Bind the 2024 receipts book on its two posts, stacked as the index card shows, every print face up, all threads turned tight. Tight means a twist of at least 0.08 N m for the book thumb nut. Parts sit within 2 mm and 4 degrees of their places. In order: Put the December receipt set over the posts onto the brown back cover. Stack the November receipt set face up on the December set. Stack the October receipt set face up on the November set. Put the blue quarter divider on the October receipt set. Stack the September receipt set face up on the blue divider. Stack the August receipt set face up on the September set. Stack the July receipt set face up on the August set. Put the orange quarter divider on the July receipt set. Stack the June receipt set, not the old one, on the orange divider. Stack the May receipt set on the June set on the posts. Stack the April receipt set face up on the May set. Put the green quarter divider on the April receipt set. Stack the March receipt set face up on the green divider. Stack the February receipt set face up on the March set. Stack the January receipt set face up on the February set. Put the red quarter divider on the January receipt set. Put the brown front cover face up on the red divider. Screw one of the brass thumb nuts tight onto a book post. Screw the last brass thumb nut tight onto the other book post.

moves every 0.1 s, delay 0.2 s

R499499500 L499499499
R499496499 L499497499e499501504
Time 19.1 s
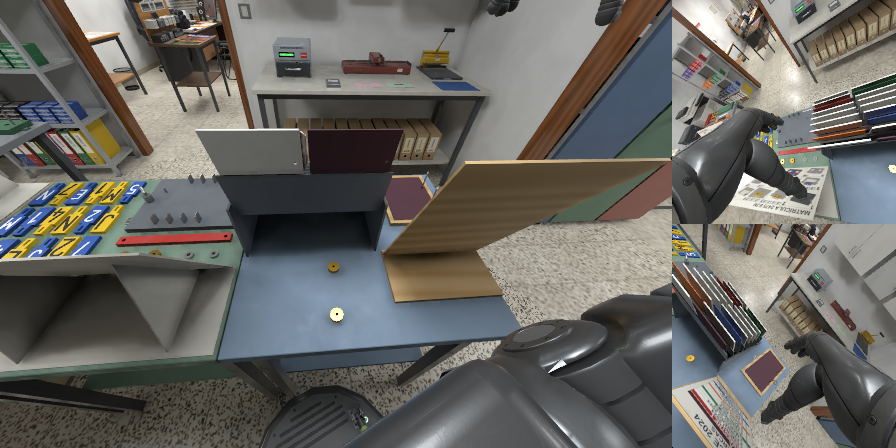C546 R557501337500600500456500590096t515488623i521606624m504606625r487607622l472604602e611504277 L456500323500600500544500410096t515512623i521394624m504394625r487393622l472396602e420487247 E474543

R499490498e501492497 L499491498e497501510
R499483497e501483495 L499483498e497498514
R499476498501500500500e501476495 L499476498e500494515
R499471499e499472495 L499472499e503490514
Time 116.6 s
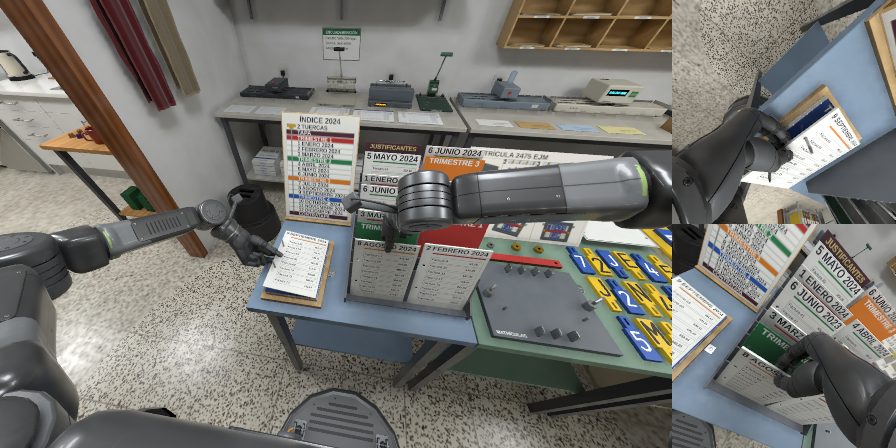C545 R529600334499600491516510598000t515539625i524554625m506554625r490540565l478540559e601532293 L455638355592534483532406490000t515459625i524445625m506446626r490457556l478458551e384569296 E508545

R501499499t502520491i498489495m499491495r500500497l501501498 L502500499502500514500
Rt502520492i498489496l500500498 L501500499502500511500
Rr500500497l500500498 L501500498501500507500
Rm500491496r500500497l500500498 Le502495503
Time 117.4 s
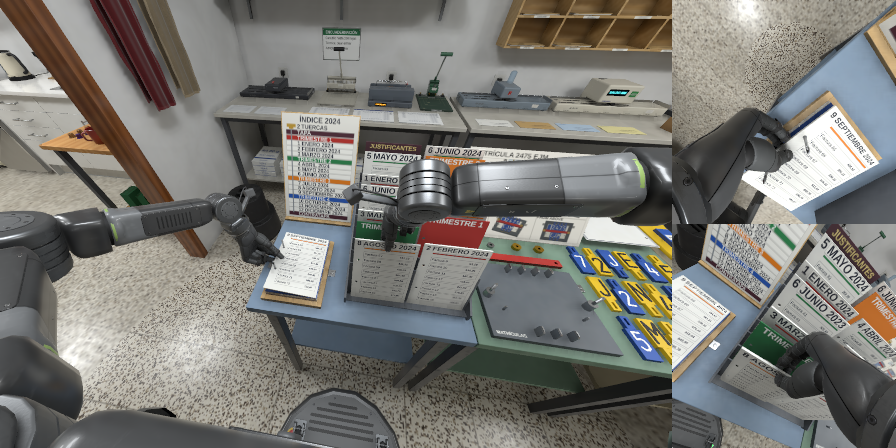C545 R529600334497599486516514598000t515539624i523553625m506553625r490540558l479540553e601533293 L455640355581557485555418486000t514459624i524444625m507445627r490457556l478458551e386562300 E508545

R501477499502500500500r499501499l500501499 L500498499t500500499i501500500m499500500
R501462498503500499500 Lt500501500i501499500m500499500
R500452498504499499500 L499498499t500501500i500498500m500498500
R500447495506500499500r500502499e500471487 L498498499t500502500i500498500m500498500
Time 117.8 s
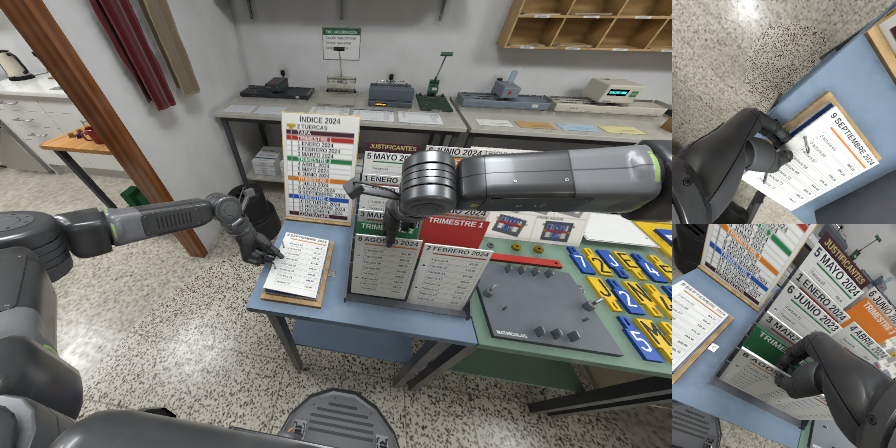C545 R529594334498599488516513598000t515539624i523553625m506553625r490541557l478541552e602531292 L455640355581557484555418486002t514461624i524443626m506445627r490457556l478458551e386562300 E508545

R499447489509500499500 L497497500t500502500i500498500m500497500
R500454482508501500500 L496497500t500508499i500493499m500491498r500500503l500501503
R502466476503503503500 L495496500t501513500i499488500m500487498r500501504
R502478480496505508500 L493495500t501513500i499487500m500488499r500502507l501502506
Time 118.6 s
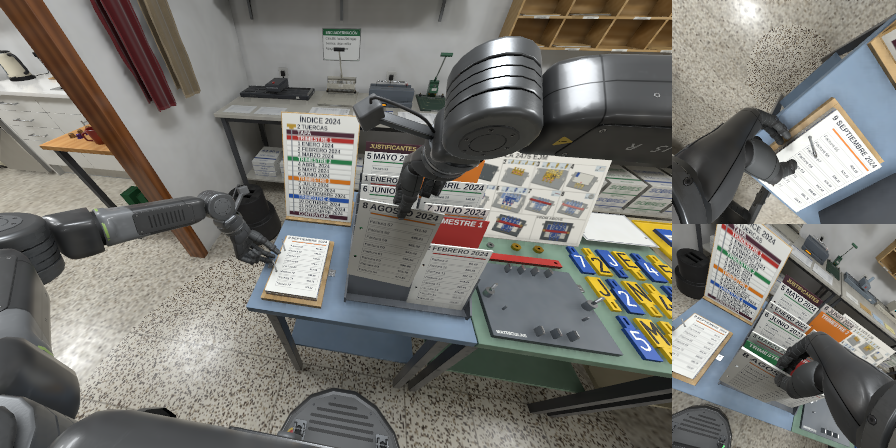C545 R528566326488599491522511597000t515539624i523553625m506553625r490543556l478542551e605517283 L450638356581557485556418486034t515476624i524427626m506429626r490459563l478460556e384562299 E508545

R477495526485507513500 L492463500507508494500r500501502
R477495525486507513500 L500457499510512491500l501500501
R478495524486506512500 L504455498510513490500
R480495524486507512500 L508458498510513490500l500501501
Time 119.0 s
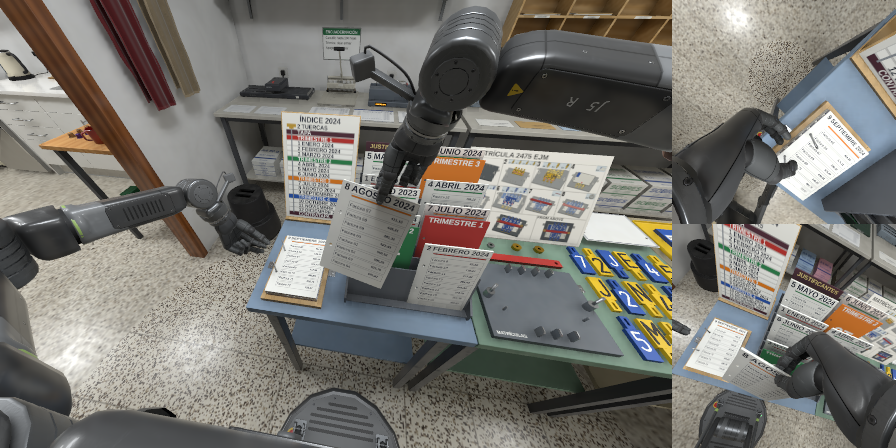C545 R519564335469591472526536589000t515539624i523553625m506553625r490543556l478542551e599521289 L446626357583554483549416476033t515477624i524429626m506429626r490459565l478460558e380559293 E508545

R480495524486507512500 L512460498511513490500l500501501e494492492
R482496521489506511500 L517464497511513490500
R485498516491504509500 L518467497511512490500
R491497510494503506500 L520468496511512490500
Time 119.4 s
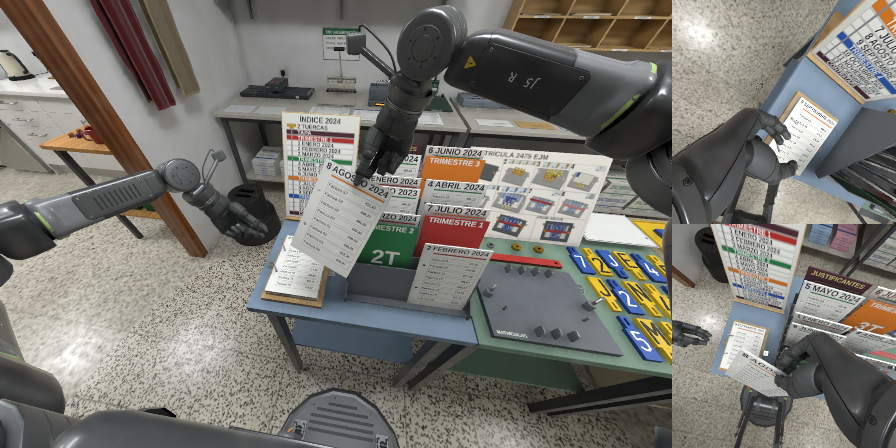C545 R509562345452578459526557578000t515539624i523553625m506553625r490543556l478542551e590525297 L449609357586545474531416456033t515477624i524429626m506429626r490460566l479461560e377556289 E508545

L520467496511513490500
R501498499500501501500 L521467496511513490500
L521468496510513490500
L521468496510512490500
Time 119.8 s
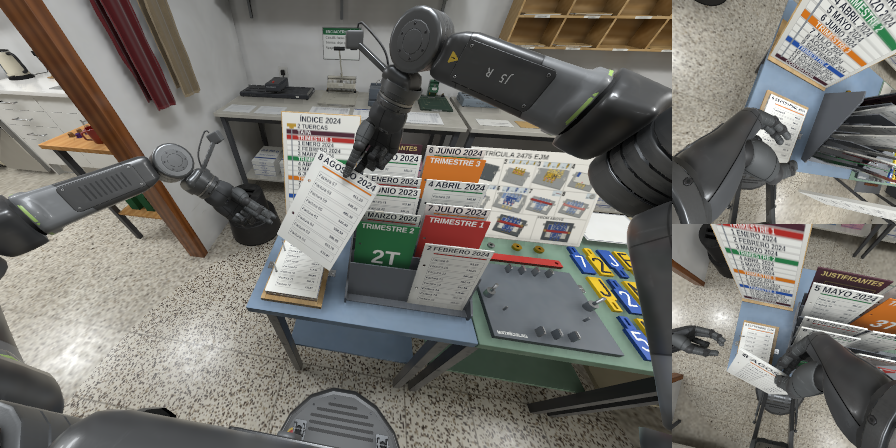C545 R506561349446571455525565572000t515539624i523553625m506553625r490543556l478542551e584528300 L457596355586538465510421440033t515477624i524429626m506429626r490460566l479461560e377555288 E508545

L520467497511512490500
L520468497511512490500
L519469497510512491500
L517473497509511492500e506498508
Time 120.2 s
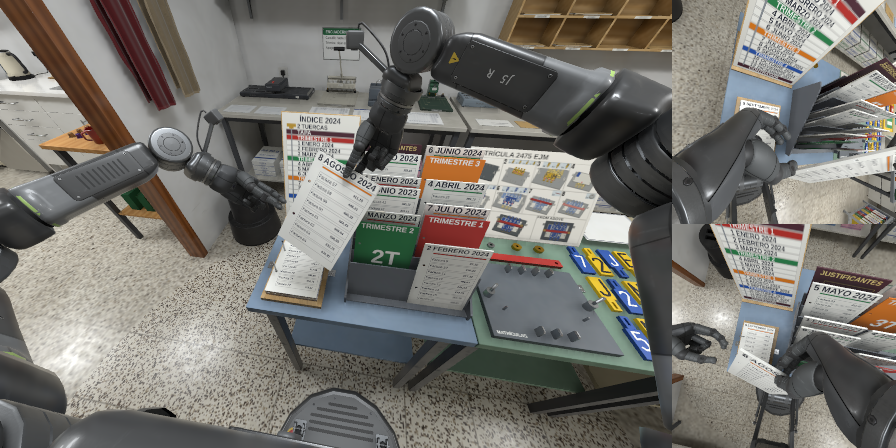C545 R506561349445571456525564572000t515539624i523553625m506553625r490543556l478542551e585528300 L464584354584533457491429430033t515477624i524429626m506429626r490460566l479461560e378555290 E508545

L514478497507508493500e506497508
R501499499 L510485497505505495500
hold
Rm499493496
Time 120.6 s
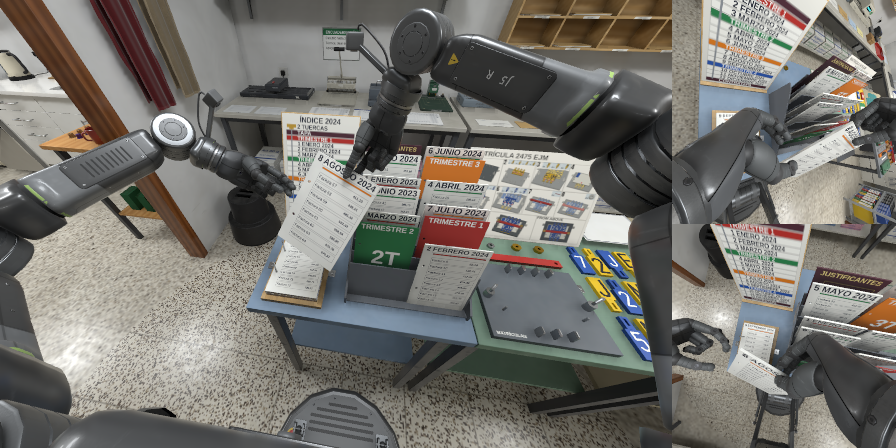C545 R505561349445571456525564572000t515539624i523553625m506553625r490543556l478542551e585528300 L471573353580529448472442424033t515477624i524429626m506429626r490460566l479461560e380555294 E508545

hold
hold
hold
hold
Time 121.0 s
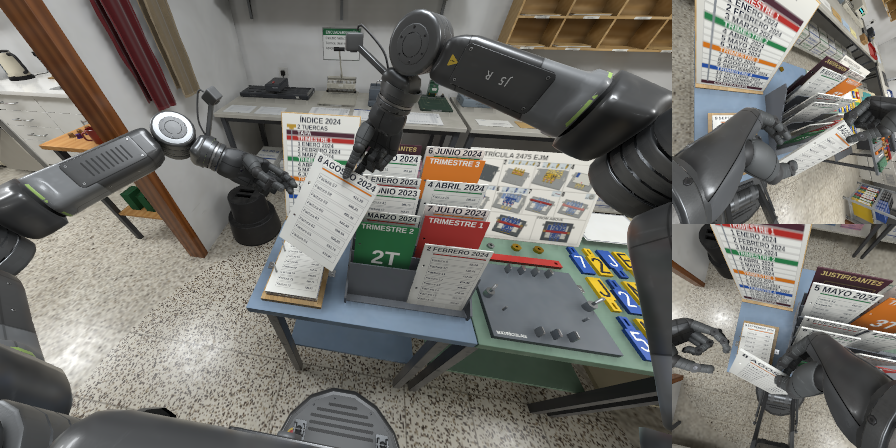C545 R505561349445571456525564572000t515539624i523553625m506553624r490543556l478542551e585528300 L471573353580528448470443423033t515477624i524429626m506429626r490460566l479461560e381555294 E508545

hold
hold
hold
L508503495500499498500t500495500i500506500m500506500
L515507492500498496500
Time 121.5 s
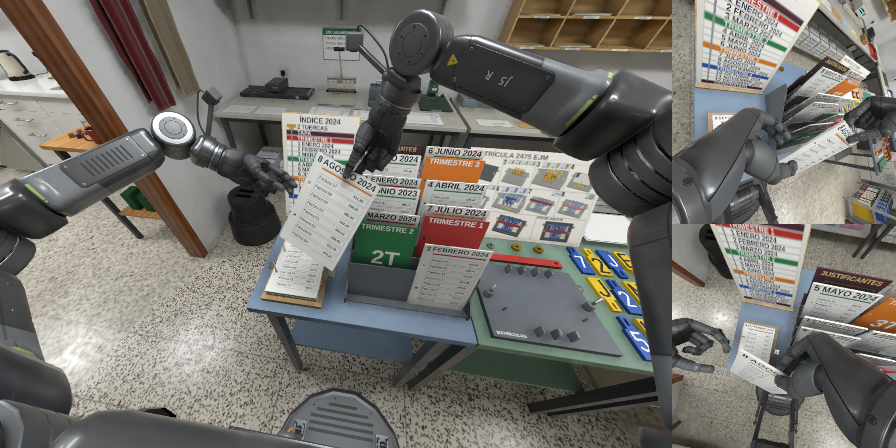C545 R505561349445571456525564572000t515539624i523553625m505553624r490543556l478542551e585528300 L471573353580528448470443424033t515477624i524429626m506429626r490460566l479461560e380555294 E508545

L519508490500498495500t500495500i500507500m500506500
L517507490501498496500t500495500i500507500m500506500
L515505491t500495500i500507500m500506500
L512503493t500496500i500507500m500506500
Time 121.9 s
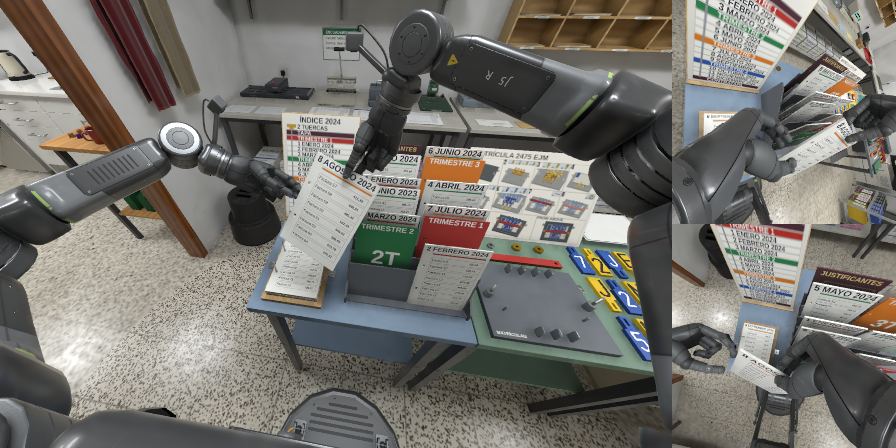C545 R505561349445571456525564572000t515539624i523553625m505553624r490543556l478542551e585528300 L476575351582525449469444423023t515473624i524435626m506435626r490460566l479461560e380557293 E508545

Rt502522491i498489495m500494497 L508501495t500495500i500507500m500506500
L504500497t500495500i500507499m500506499
Lt500495500i500506499m500506499
Lt500495500m500505500
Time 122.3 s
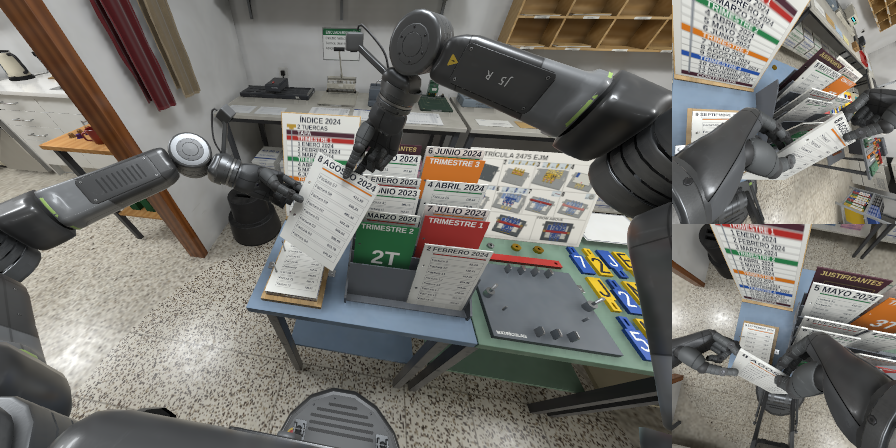C545 R505561349445571456525564572000t515539624i523553625m506553624r490543556l478542551e585528300 L480577348583524450469445422009t515467625i524444626m506442626r490460566l479461560e380558294 E508545

Lt500497499m500501499
Lt501491497i498504498m500503498r500500499l500500498
Lt502484494i498507497m499505496r500500497l501500497
R501499498t501511496i499495498m500496499 L501499498t502483493i498508496m499507496
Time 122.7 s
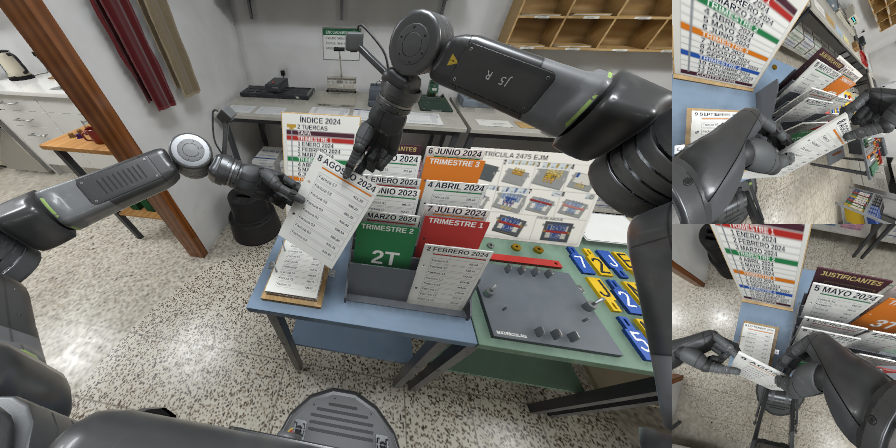C545 R505561349445571456525564572000t514539624i524552625m506554624r490543556l478542551e585528300 L481577348583524450469445422001t515464625i524448626m506447626r490460566l479461560e380558294 E508545

R500500498t499500500i500499500m500499500 Li498509497r500500497l501499497
R500500498t500499500i500501500m500501500 L499501497m500507497r500500497
R500500498t500499500i500502500m500502500 L498502496500500499500l500500498
R502498499t500499500i500503500m500503500 L497504495i497509496r500500497l500500498
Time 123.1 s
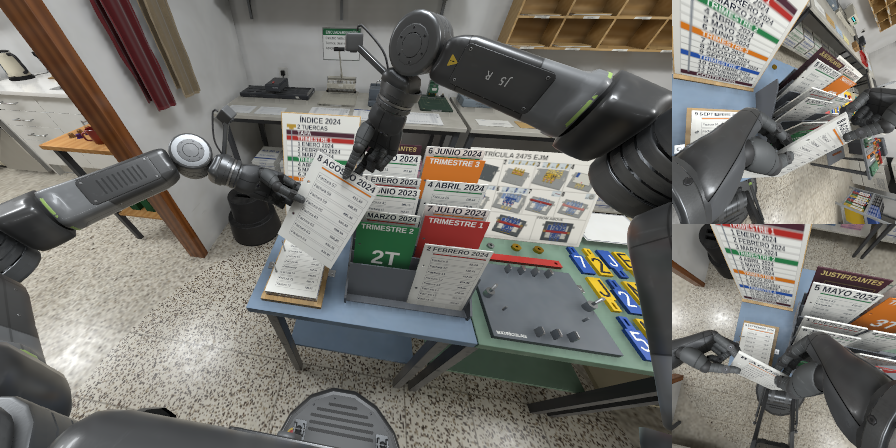C545 R505562349445571456525564572000t514538624i524552625m506554625r490543556l478542551e585528300 L481577348583524450469445422000t515462624i524448625m506447624r490460563l479461556e380558293 E508545

R505494501t500498500i500503500m500503500 L496506494500500500500
R509490504t501496499i500506500m500505500r500498503l501498502 L493509493499500500500r500499497l500499498
R514487506501499499500r500497504l501498503 L489515492497499500500
R522490506503498497500t501498500i500504500r500498506l500498506 L486521494493497500500
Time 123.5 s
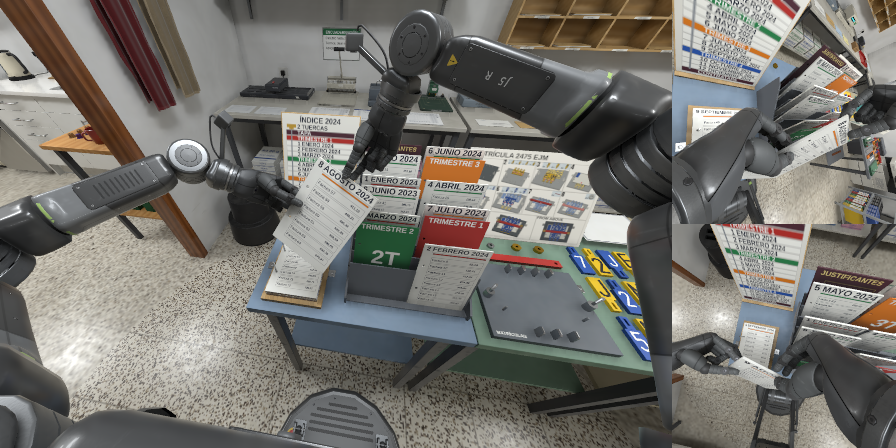C545 R506561349445571456525564572006t514536625i524555625m506557625r490543556l478542551e585528300 L479579346584523450469445422000t515463624i523449625m506448624r490460559l479460554e379559292 E508545

R530496504507497494500 L487522499488495501500t502483494r499499498l500499499
R537504501509496492500l500499503e521495488 L488522503485494501500
R541507500511494491500r500500502l501500502 L489522505483493501500e500502500
R542508499511494491500r500500502 L489523505482493501500
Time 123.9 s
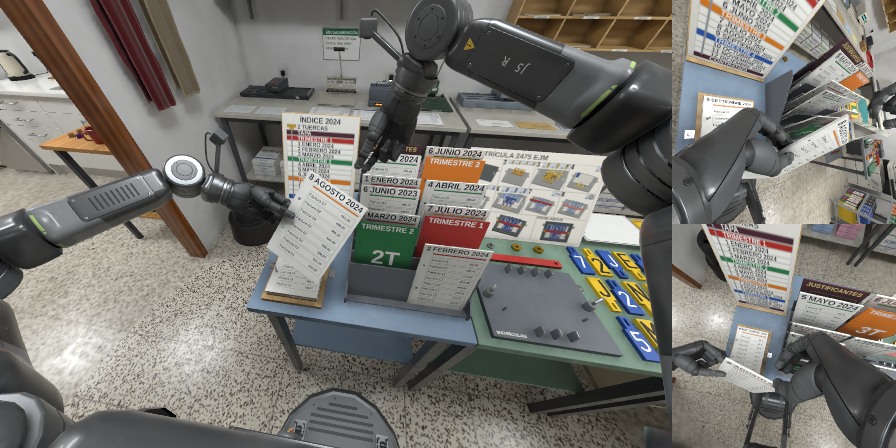C545 R514558352449575458526560576013t515532624i524560625m506561625r490540562l478539557e587526298 L474587345585519451472438427000t515463624i523449625m506448624r490459557l479459552e377561288 E508545

R541507499511494490500r500500502l501500502 L489522505482493501500
R541508499511495490500r500500502l500500501 L489523504483493501500
R541509500511494490500l500500501 L488522504483493501500
R541509499511494490500 L488522504483493501500
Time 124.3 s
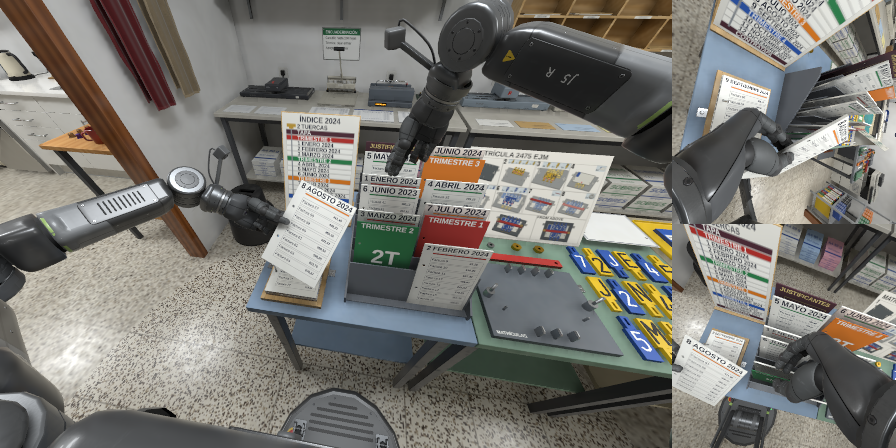C545 R530561353463587467526544586014t515532624i524561625m506561625r490540564l479539559e598525292 L469596348590508457479421442000t515463624i523449625m506448624r490458556l478459551e377562288 E508545

R541509499511494490500 L489522504483493501500
R541508499511495490500 L489522504482493501500
R541509499511495490500 L489522505482493501500
R540509499511494490500e523505477 L488522505483493501500
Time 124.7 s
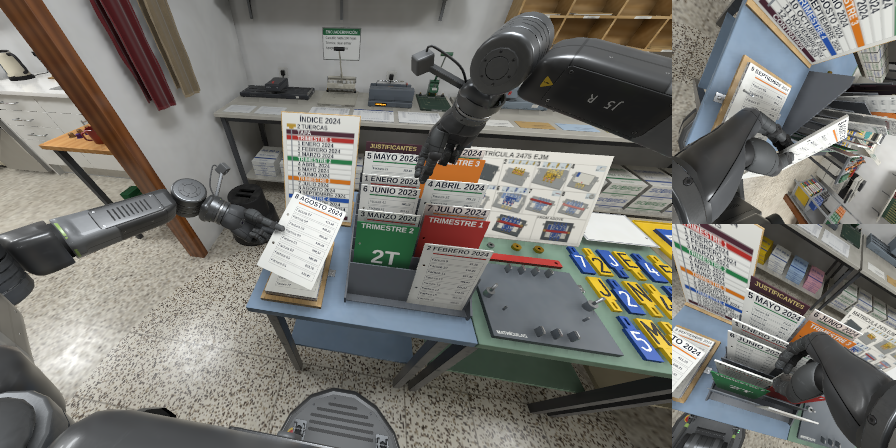C545 R547566353478595478524527593014t515532624i524561625m506561625r490540566l479539560e608527285 L464605350594500465485409461000t515463624i523449625m506448624r490458556l478459551e378564289 E508545

R541510499511494490500 L488522504483493502500
R536513499510495491500 L489523504483493501500
R528520498507496494500 L490524504484493501500
R518524498504498496500 L492526503487494501500
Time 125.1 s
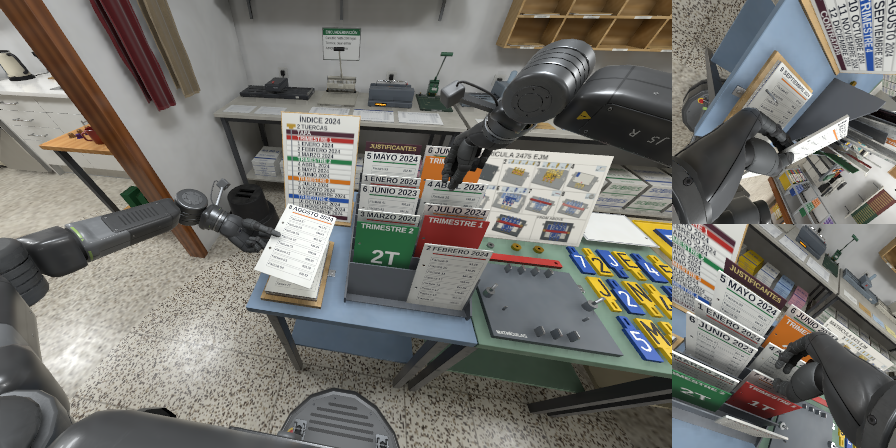C545 R564570354493599492519509598014t515532624i524561625m506561625r490540566l479539560e618530276 L459614353597494475490402483000t515463624i523449625m506448624r490458556l478459551e380567291 E508545

R509522499502499498500 L495525502492497501500
R503515499 L498520499497499500500
R501507499 L499510499
R500501498
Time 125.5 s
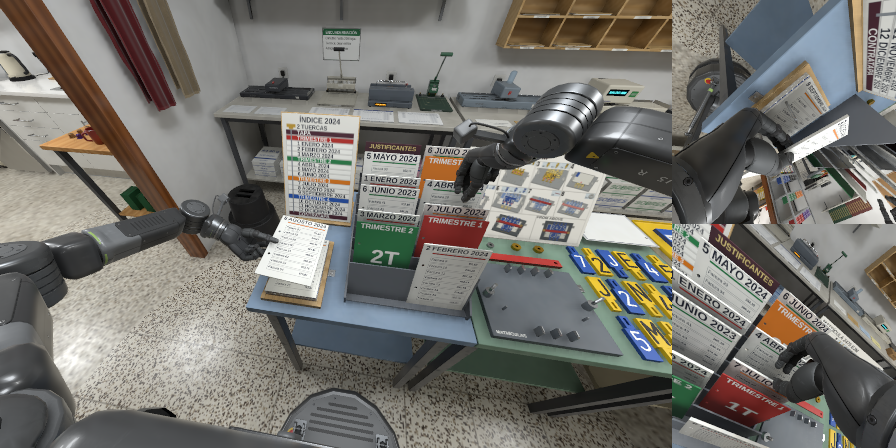C545 R572578354499600499516501599014t515532624i524561625m506561625r490540566l479539560e622535271 L456623355598492484492400500000t515463624i523449625m506448624r490458556l478459551e382572294 E508545

L501498499500500500500
hold
R501500499
R500505499501500500500 L501501498499499499500
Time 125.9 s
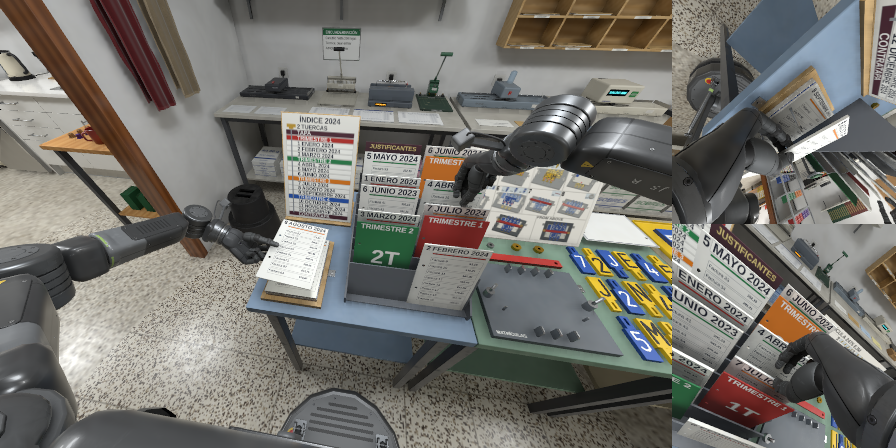C545 R573581354500600500515501599014t515532624i524561625m506561625r490540566l479539560e623536271 L455628355598491484492400501000t515463624i523449625m506448624r490458556l478459551e383573294 E508545

R500510498 L502503498498497499500e499508496
R500511497 L502505497498497498500
R500510496 L502505497498497498500
R500508496 L501505497
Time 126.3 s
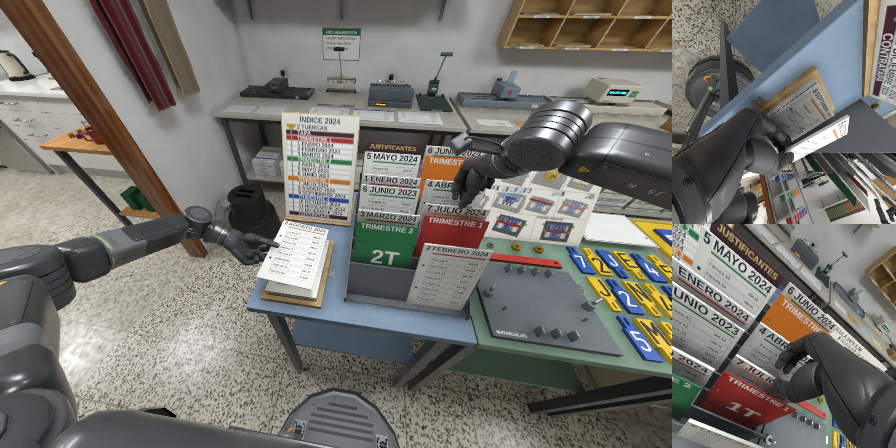C545 R572583354500600500515500599014t515532624i524561625m506561625r490540566l479539560e623537271 L456628355599491486491400503000t515463624i523449625m506448624r490458556l478459551e383574293 E508545

R500507497 L501505498499499500500
R500507498 L501506499499499500500
R500507498 L501506499
L501504499
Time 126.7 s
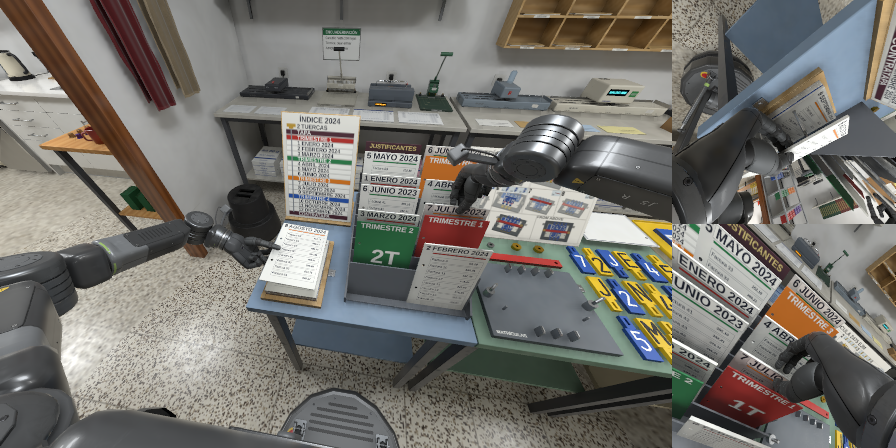C545 R572587353500600500515500599014t515532624i524561625m506561625r490540566l479539560e624539271 L456631354599489489489401504000t515463624i523449625m506448624r490458556l478459551e383576293 E508545

R501501498
hold
hold
hold
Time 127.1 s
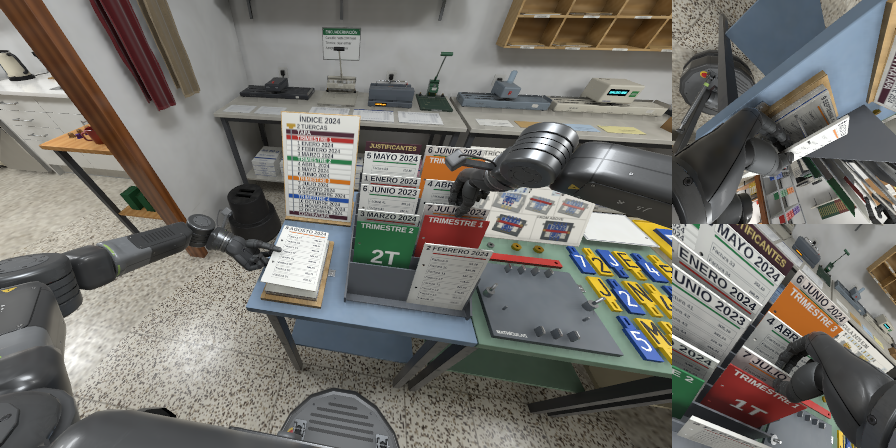C545 R572589353500600500515500599014t515532624i524561625m506561625r490540566l479539560e624539270 L456633354599489490489401505000t515463624i523449625m506448624r490458556l478459551e384577293 E508545

hold
hold
L499498500
hold
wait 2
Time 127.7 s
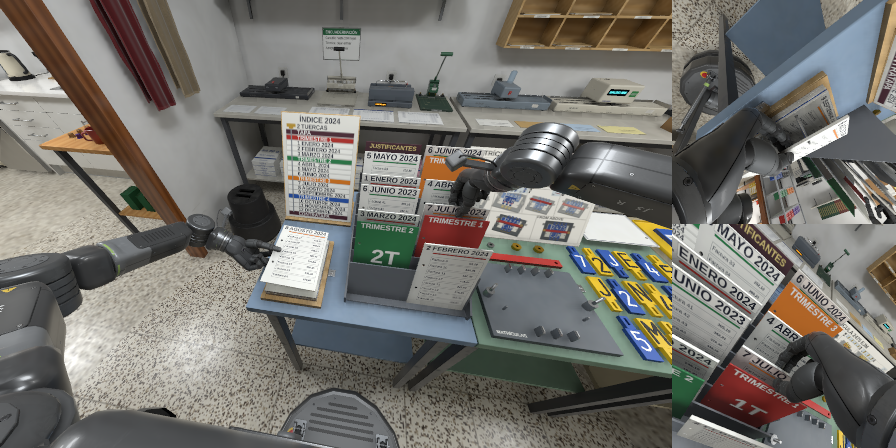C545 R572589353500600500515500599013t515533624i524561625m506561625r490540566l479539560e624539270 L456633354599489490489401505000t515463624i523449625m506448624r490458556l478459551e384577293 E508545

R500499498498500500500t500505500i500496500m500496500 L500502499501500505500
R500499497496500501500 L499505499502500510500
R500498497495499501500t500505500i500496500m500496500 L500507499503500515500t501483494i499508497m499505498r500499499l500499499
R500498497495500501500t500505500i500496500m500496500 L500508499503500518500
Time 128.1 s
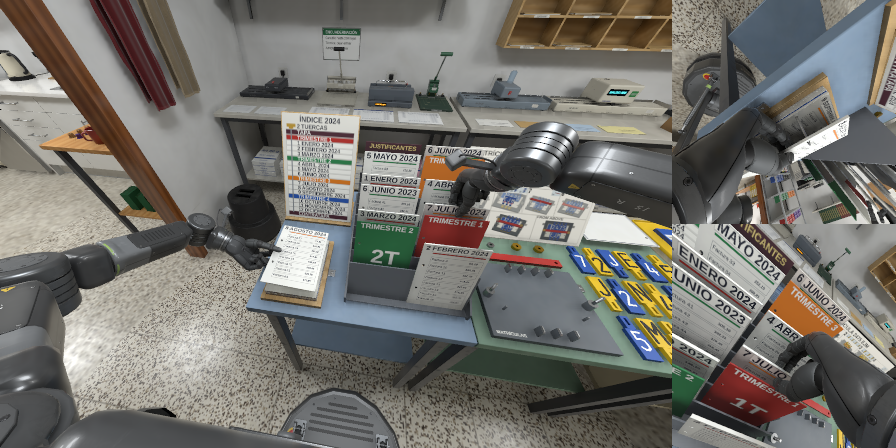C545 R572589353500600498515502599009t515535625i524559625m506559625r490540566l479539560e624539271 L456634355599493490494400504000t515463624i523449625m506448624r490458556l478459551e384577293 E508545

R499498496495500500500t500505500i500496500m500496500 L500504499503500520500
R499499496495500500500i500495500m500496500 L500502498503500520500
R500498496495500501500t500506498i499498499m500498499 L501501498503500520500t501481493i498506497
R500497496495500501500t501514494i498495497m500495497r500500498l500500498 L502501498503500521500
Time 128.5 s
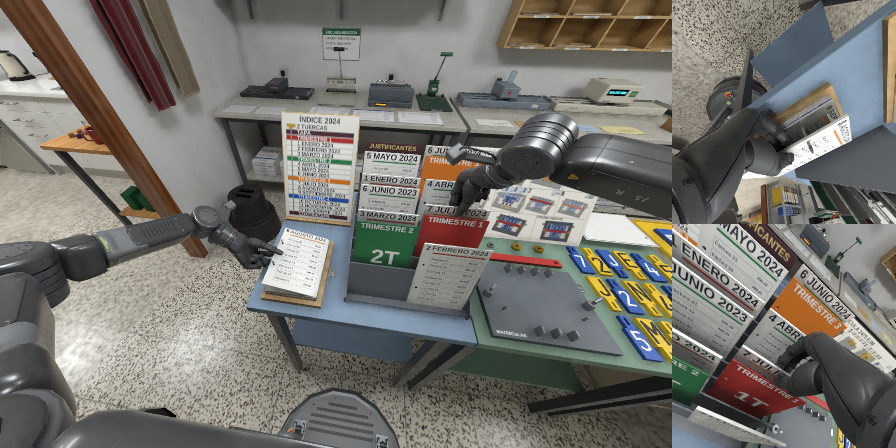C545 R572589352499600491515509599002t515539625i524555626m506555625r490540566l479539560e623539272 L456637355598518490518402500000t515463624i524450625m506449625r490457555l478458551e382572294 E508545

R500497497t502521491i497492496m499492495r500500497l501500497 L502501498503500520500
Rt503521491i498490496m499491495 L502501498502500519500
Ri498490496r500500497l501501497 L501501498502500516500t502483494i497508497
Rr500500497 L501502498502500512500
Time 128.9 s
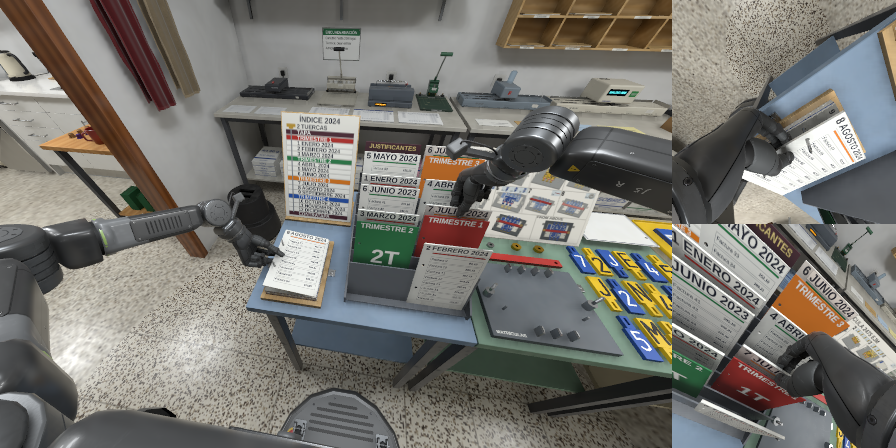C545 R572588351498599486515514598000t515541624i523555625m506555625r490540563l479539557e622538273 L456638355589545491544411496000t515462624i525448625m506448625r490457555l478458551e383565296 E508545

Rl500500498 L500502498501500507500
Rr500500497l500500498
Lt502484494i497511496m500506496
R500499499r500501497l500501498
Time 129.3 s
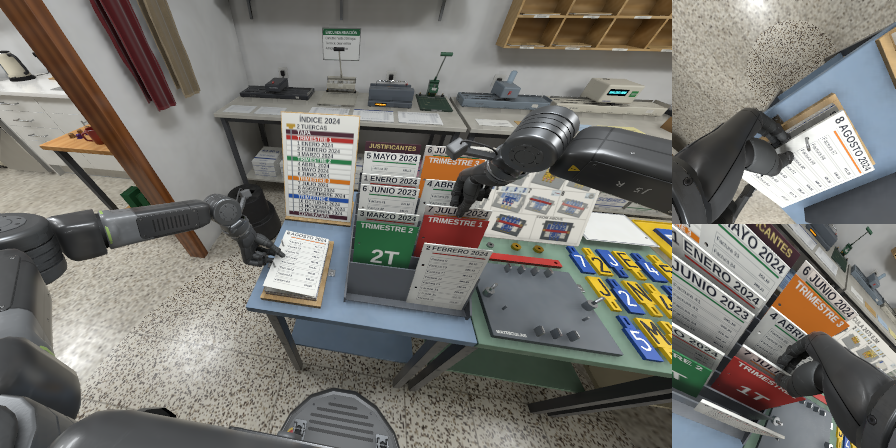C545 R572588351498599486515514598000t515541624i524555625m506554625r490540560l479540555e622538273 L456638355582557493557418494000t515462624i524447626m506448626r490457555l478458551e384562299 E508545

hold
R500492499 Lt501492497i499505498m500503498
R500479499502500500500r500501499l500501498e499490498 Lt500499500i501500500m499500500
R500464499503500499500e499484496 L499501498t500501500i500499500m500499500
R500453498504500499500e498481495 Lt500501500i500498500m500497500
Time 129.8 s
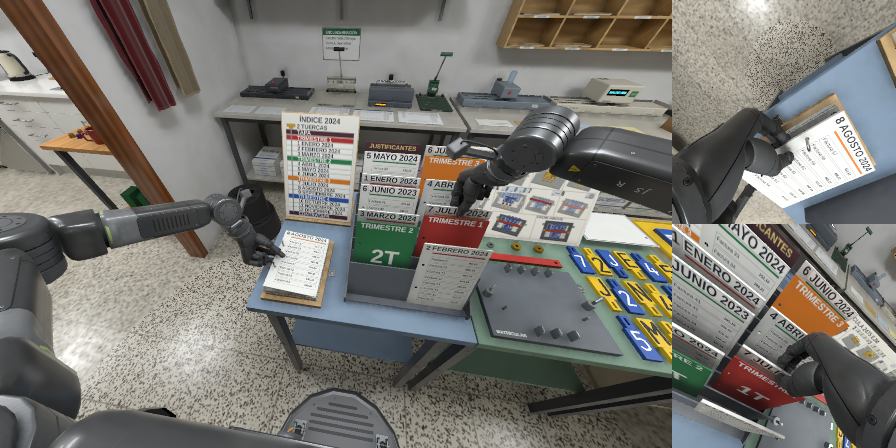C545 R572587350498599486515514598000t515541624i524555625m506554625r490541557l479541552e622538273 L456639355582557493557418494000t515463624i524447626m506448625r490457555l478458551e385562299 E508545

R499448498505500499500r499501499e497481495 L498500498t500501500i500498500m500496500
R499448497506500499500 L496500498t500502500i500497500m500495500
R499448495506500499500 L494499499t500508500i499489500m500486501r500501504l501502503
R499449493507501499500 L493498499t501514499i499487499m500479500l500501503
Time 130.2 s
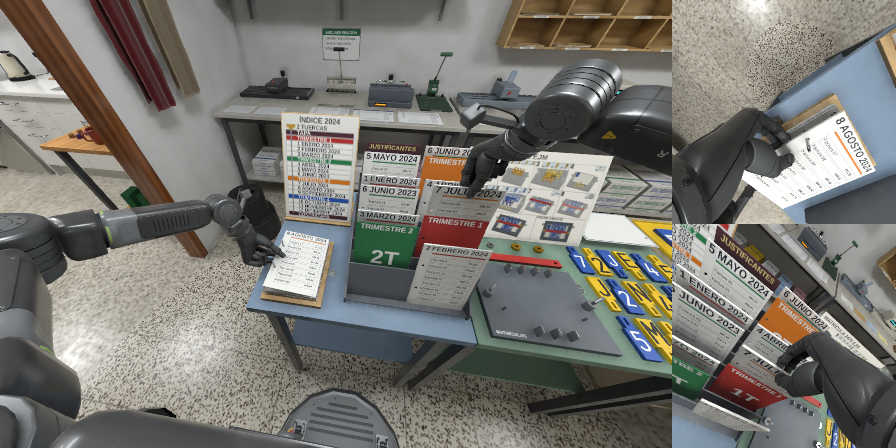C545 R572571350499600492515508599000t515541624i524555625m506554625r490542556l478541551e621531271 L456639355582557493557418494004t515466624i524445626m506448625r490457555l478458551e384562299 E508545

R499451492508500499500 L492496500t501511500i500487500m500479500r500502507l500501503
R499450491509500499500 L489496499t500505500i500490500m500482500r500501504l501503504
R500453490507501500500 L486490500500501500500i500493500m500488500l501502504
R501457489503502502500e497484492 L482481501501502499500t500499500i500499499m500502500r500500502
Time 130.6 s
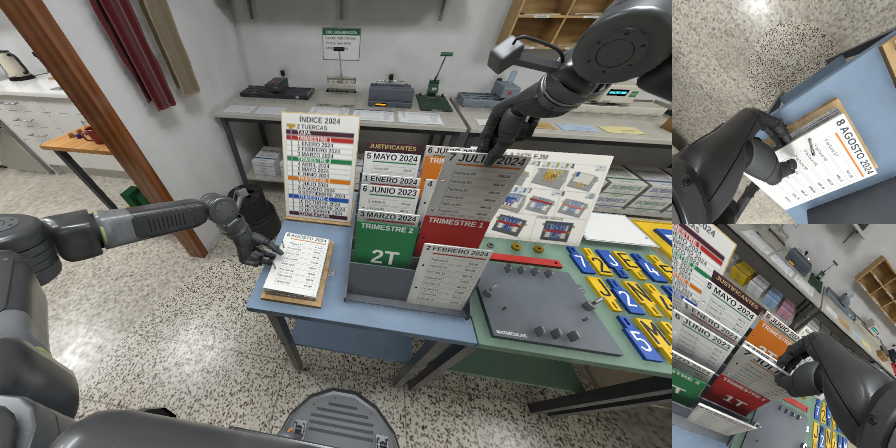C545 R572551349500600502515498599000t515541624i524555625m506554625r490542556l478541551e621524268 L453638355582557493557418494030t515477624i523434625m506430624r490459560l478459554e383562298 E508545

R501468487497503505500 L484470501504505496500i500501500m500508501r500500502l500500502
R499483487491504508500 L492462500508510493500r500500502
R488500491488505510500 L500457500511513492500m500505500r500500502l500500502
R471511498487505511500 L504456500512514491500
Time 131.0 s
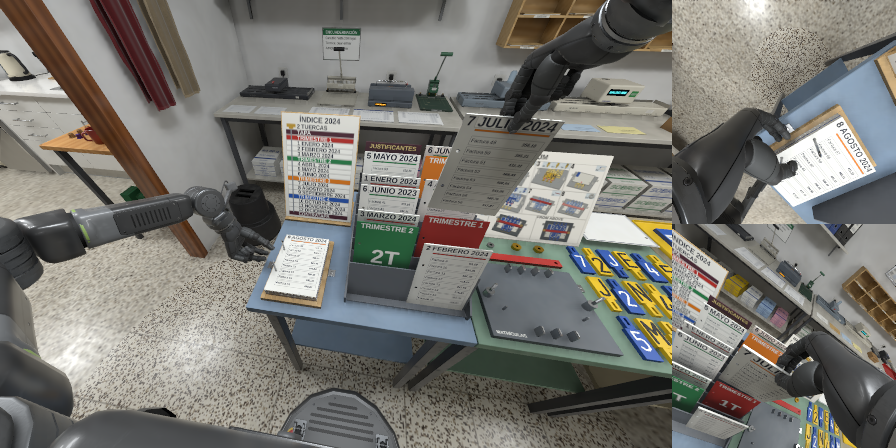C545 R572534345498600506518494598000t515541624i524555625m506554625r490542556l478541551e620519265 L447631355583556491555417491036t515477624i524429625m506424625r490460564l479461558e380560293 E508545

R458518503487505511500 L507459499511514491500e493492490
R452520505487505510500 L511463499511514490500e495492493
R451521506488505510500 L515465499512515490500
R451522506488505510500 L517468498512514490500
